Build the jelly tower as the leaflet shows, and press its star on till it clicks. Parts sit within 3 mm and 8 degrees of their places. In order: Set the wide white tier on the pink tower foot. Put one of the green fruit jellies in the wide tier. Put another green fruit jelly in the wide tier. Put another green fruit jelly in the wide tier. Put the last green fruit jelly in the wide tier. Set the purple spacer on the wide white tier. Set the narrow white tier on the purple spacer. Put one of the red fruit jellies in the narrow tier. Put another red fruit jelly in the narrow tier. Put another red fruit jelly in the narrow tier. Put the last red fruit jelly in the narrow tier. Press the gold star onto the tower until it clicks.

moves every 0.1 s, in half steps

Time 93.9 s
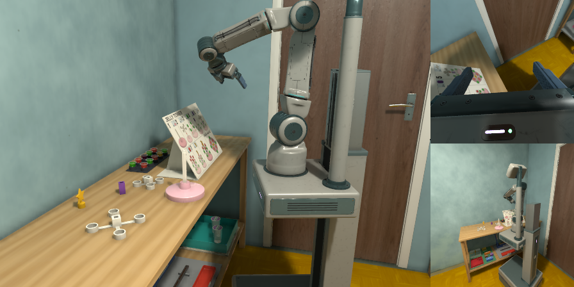C516 R523538597546560565576510436110e578477542

hold
R500496500
R500484500e500484500
R500468500e500466500
R500454500e500454500
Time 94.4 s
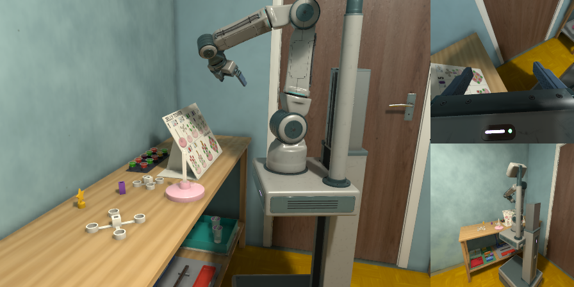C516 R523534597546560565576510436110e578474542

R500446500e502454500
R500446500e502456500
R500452500e502456500
R500458500e500456500
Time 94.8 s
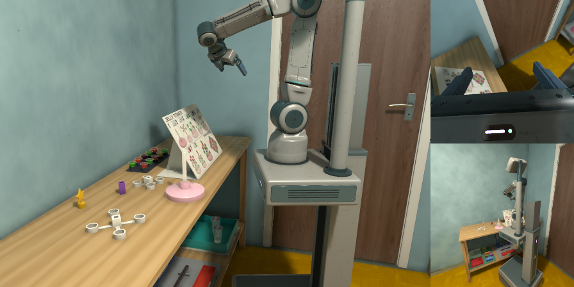C516 R523524597546561565576510436110e578465542

R500456500e500456500
R500456500e500456500
R500456500e500456500
R500458500e500456500
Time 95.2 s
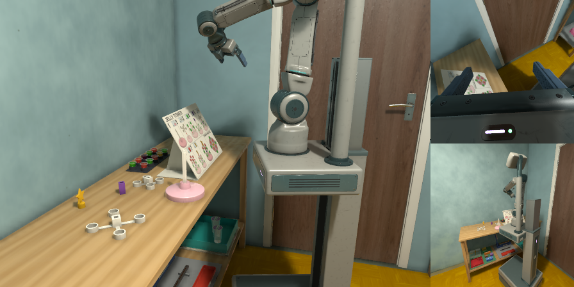C516 R523515597546561565576510436110e578456542

R500464500e498456500
R500476500e496460499
hold
R500498500
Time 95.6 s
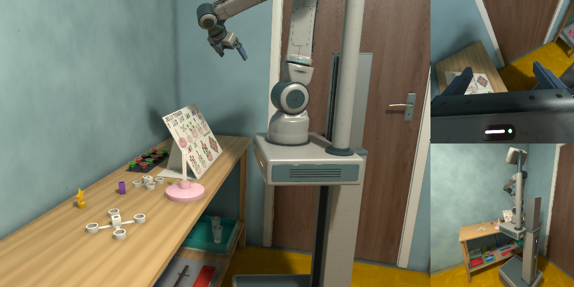C516 R523509597546560565576510436110e578449542

hold
hold
hold
hold
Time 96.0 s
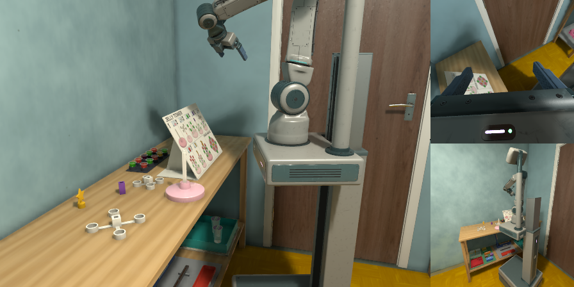C516 R523509597546560565576510436110e578449542

B494500500
B483500500
B467500500
B454500500
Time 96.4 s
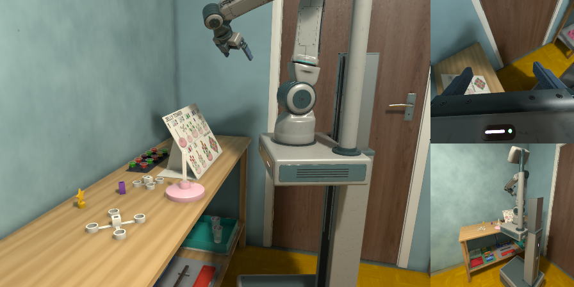C516 R531510597546560565576510436110e584449542

B443500500
B438500500
B436500500
B438500500
